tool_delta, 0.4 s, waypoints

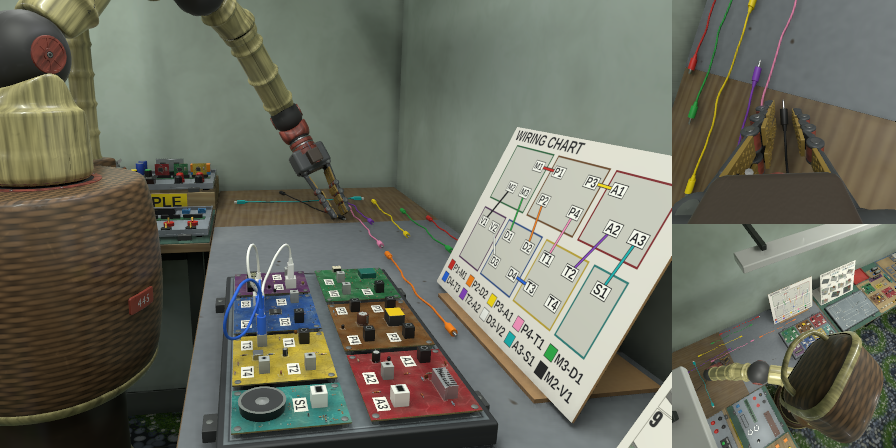R 6 333 1388, 49 83 -28, -81 31 -49, 24. Base. Camera 1160, 0 26 97, 100 -1 0

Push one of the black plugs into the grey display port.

R499500503500500500484 B500500500
